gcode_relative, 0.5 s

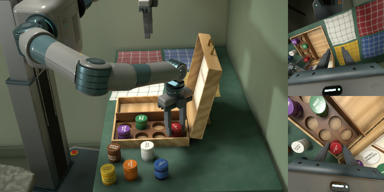R 620 -240 853, 0 0 -100, 67 74 0, 56. L 448 90 1108, 0 -1 -100, -5 100 -1, 47. Base. Camera 829 -1424 1751, -23 82 -52, 97 23 -5

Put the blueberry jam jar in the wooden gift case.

T1 G91 G1 X0.0 Y-0.3 Z22.0 A0.0 B0.0 C0.0 S54.7
